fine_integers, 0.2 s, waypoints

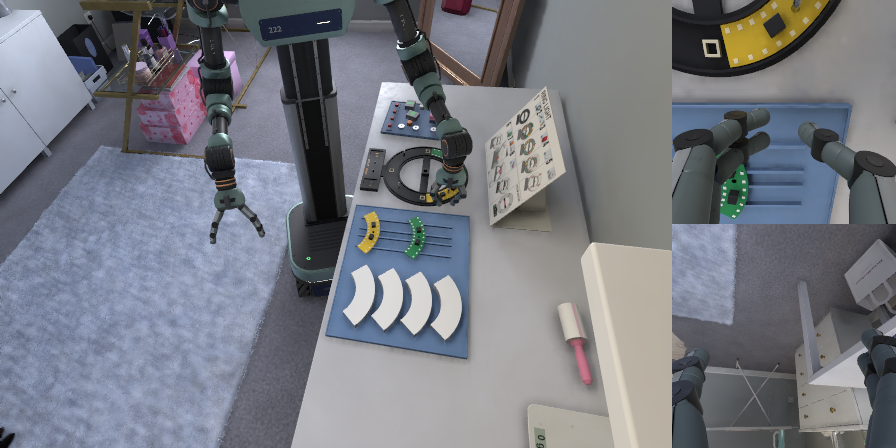R 467 -286 140, 55 -1 -83, 0 100 -1, 126, tips 0 -75 146, 12 74 147, -12 74 147. L 412 389 76, 1 0 -100, 39 92 0, 24, tips 0 21 146, 12 -20 147, -12 -19 146. Base. Camera 1299 -23 1121, -64 3 -77, 14 99 -8
46747,-28621,14012,-31,25534,-91,12610,0,-7491,14557,1152,7366,14673,-1151,7366,14673,41245,38889,7623,6241,30721,-40,2381,0,2118,14571,1151,-1997,14651,-1152,-1949,14626,0,0,0

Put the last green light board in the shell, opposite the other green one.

47244,-29036,13585,-20,25574,-21,12610,0,-7487,14559,1152,7360,14675,-1151,7360,14675,41702,38492,7564,6254,30804,28,2385,0,2113,14576,1151,-2044,14630,-1151,-1984,14636,2447,-2245,-917
